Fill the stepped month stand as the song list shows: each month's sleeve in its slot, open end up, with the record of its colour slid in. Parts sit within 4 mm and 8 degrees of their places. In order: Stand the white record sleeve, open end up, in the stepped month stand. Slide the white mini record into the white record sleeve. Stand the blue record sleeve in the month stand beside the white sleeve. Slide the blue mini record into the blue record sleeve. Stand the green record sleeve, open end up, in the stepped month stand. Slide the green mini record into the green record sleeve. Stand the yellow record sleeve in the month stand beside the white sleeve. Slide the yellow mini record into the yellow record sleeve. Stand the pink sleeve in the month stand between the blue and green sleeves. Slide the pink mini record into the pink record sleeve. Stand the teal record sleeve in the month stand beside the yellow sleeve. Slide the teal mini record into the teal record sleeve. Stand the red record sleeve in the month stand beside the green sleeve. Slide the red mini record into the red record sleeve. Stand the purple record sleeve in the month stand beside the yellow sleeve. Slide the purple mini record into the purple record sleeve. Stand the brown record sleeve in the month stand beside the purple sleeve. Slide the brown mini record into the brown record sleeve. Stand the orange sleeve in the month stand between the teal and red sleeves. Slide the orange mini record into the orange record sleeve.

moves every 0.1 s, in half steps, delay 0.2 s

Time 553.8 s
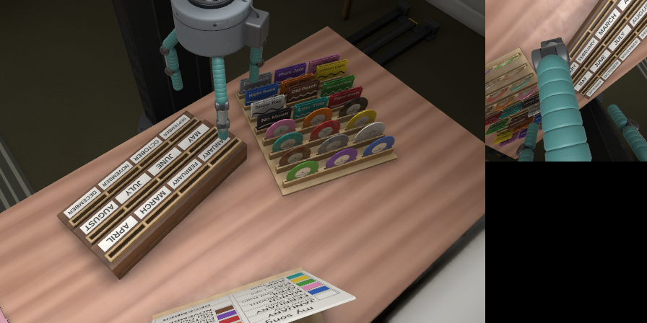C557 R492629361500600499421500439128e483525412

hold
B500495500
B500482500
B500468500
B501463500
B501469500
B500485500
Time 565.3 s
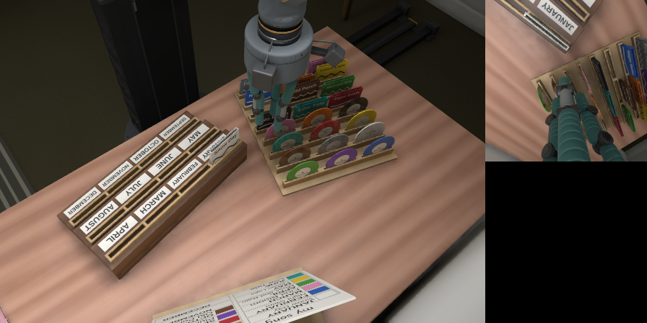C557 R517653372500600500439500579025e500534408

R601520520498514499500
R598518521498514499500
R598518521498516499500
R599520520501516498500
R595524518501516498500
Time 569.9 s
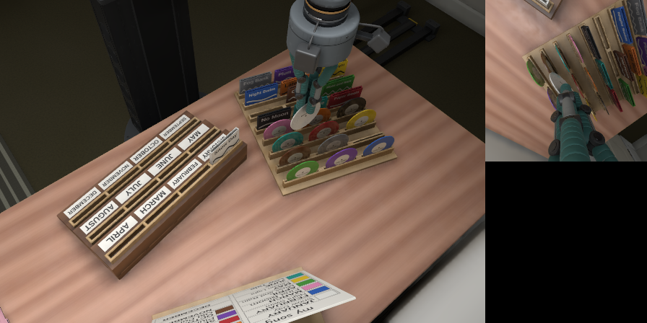C557 R528647375501600499442501581006e507533413

R404488477500486500500
R407492481501486503500
R415498481501484503500
R441506486500486500500
R467510493500492500500
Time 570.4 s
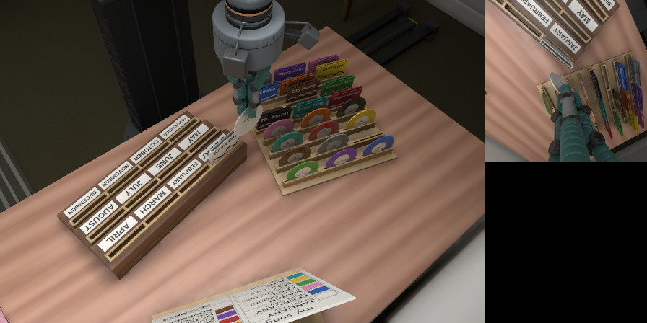C557 R501643369501600500431501572006e490527409

R486508497499496502500
hold
hold
hold
R502506501
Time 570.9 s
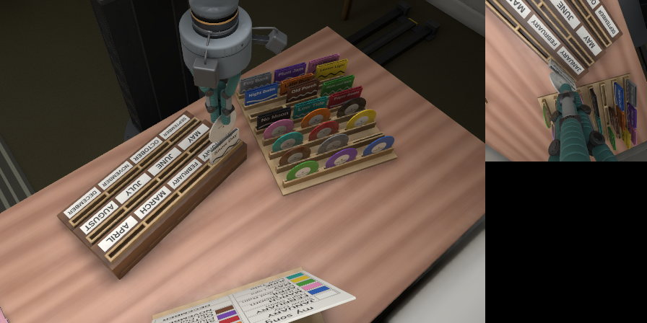C557 R492645367500600500425501566006e484528406

R502512501
R502514501
R500516500
R500524500
R500534500
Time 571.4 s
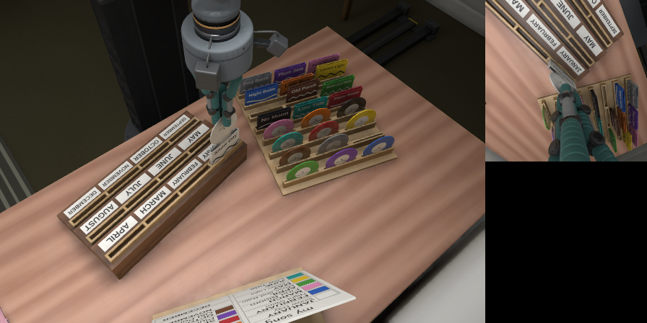C557 R492647367500600500425500567006e485529405

R500540500
R500542500
R500534500
R500522500
R500510500
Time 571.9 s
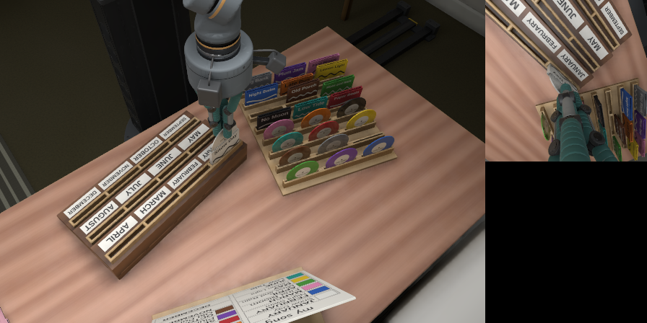C557 R492656367500600500425500567006e486534400

hold
hold
R500502500500500500520
hold
hold
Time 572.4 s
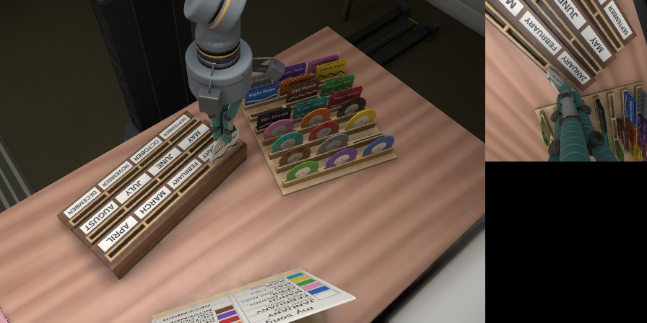C557 R492659367500600499425500567006e486536399

hold
hold
hold
R500492500
R500478500
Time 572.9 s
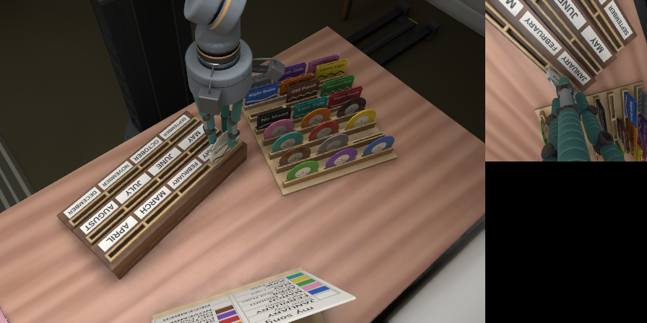C557 R492660367500600499425500567026e486536399

R507470517500504500500
R520470545500510500500
R533482571500516500500
R538500585500522500500
R539516590502524501500
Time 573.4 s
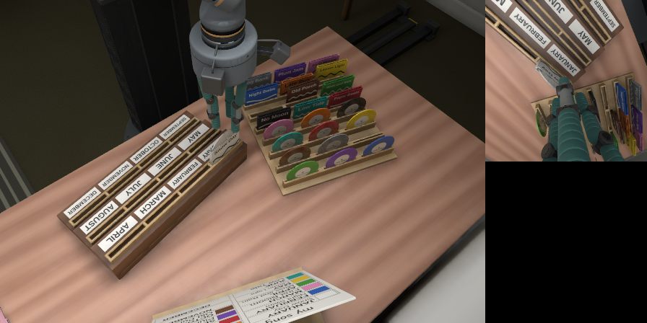C557 R495653373500600499429501570026e487531404

R539524590502524501500
R538528587502526501500
R538532587502526501500
R535538582500524500500
R530546572500524500500
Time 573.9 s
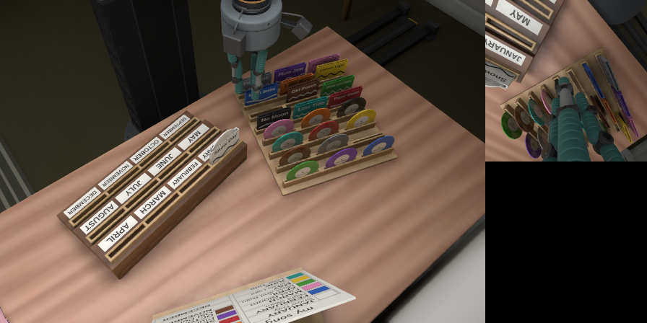C557 R506659397500600500447500585026e498529415

R521544550502522501500
R512534525502516501500
R505522510500510500500
Re496512518
Re494504517
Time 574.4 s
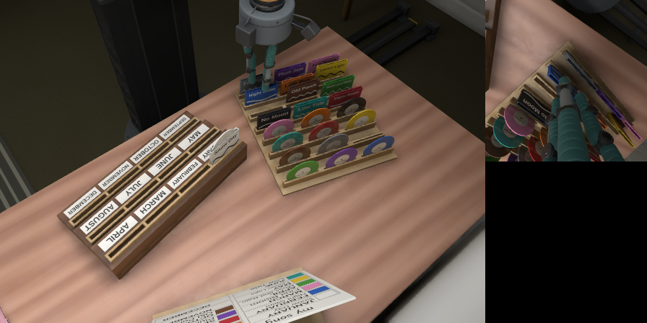C557 R512670412500600500465500594026e509536418

Re496500511
Re497502508
Re497502508
hold
hold
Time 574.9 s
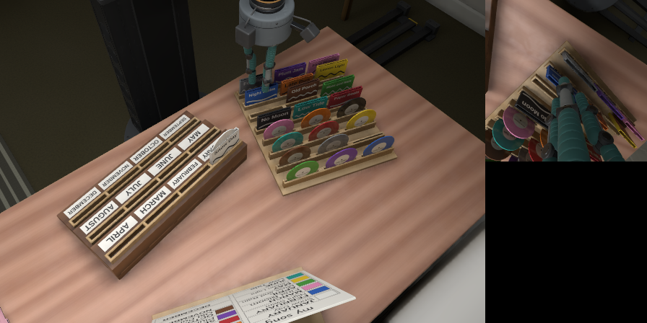C557 R512670412500600500466500594026e509538419

R498508499
R498516499
R498526499
R500532500
R500528500
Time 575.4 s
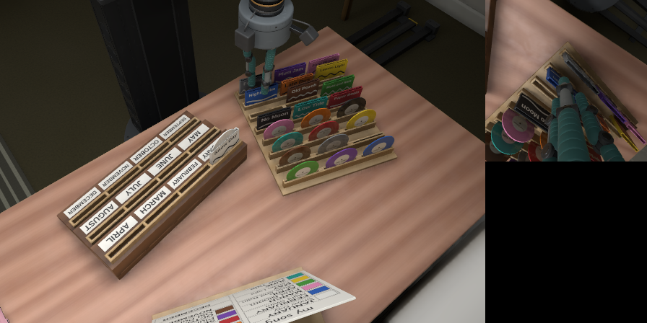C557 R512673412500600500465500594026e509539418

R500518500
hold
hold
R499500502500500500484
hold
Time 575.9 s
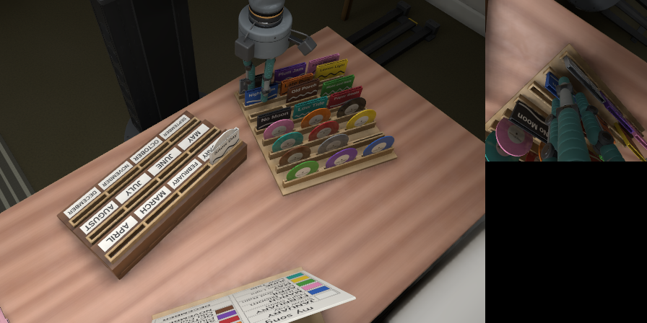C557 R511678412500600500466500594026e510545415

R500500500
hold
R500498500
R500484500
R499466497
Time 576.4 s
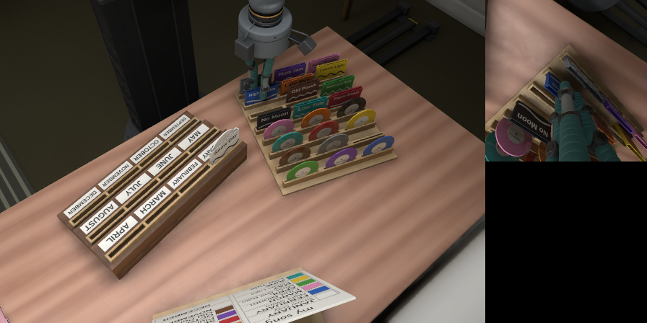C557 R511678412500600500466500594014e510545415

R496452488500498500500
R487446476500496500500e476456528
R478446465501492503500
R468448445499488502500
R457450422499486502500
